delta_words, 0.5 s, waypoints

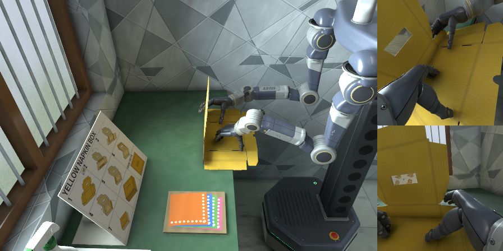R 60 891 1199, -51 53 -67, -84 -48 25, 96, tips 20 -9 124, 21 104 124, 4 107 125, -12 106 122, -29 104 102. L 141 915 1018, 1 100 5, 72 3 -69, 96, tips 15 10 122, 21 -105 124, 4 -108 125, -13 -107 122, -28 -104 102. Base. Camera 1730, -4 62 79, 100 6 0

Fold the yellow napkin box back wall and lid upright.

R right 1 down 12 near 4 tipaway 1 ccw 1t477487491i501492502m500500500r500500500l499498501 L right 3 down 15 tipright 2t507499500i500500500m499500502 B500500500
